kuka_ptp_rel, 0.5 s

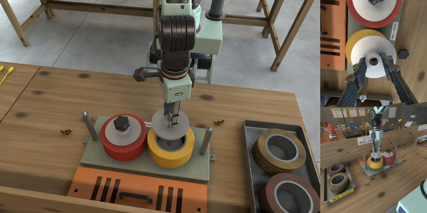R joints 19 26 25 103 -14 54 -101, 507 5 189, 0 0 -100, -92 -38 0, 36. Torso joints 388. Base. Camera 909 30 729, -63 -9 -77, -15 99 1

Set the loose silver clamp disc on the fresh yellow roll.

PTP_REL {A1 -1.32, A2 2.08, A3 -0.22, A4 -2.84, A5 -0.71, A6 0.92, A7 1.00}
GRIP(24.8)
